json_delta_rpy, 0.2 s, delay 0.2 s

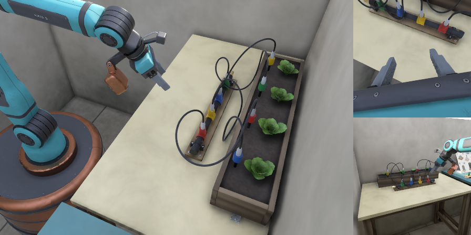R 646 22 191, 49 22 -84, 41 -91 1, 71. Camera 843 -642 762, -15 66 -74, 97 23 0

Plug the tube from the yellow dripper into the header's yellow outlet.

{}
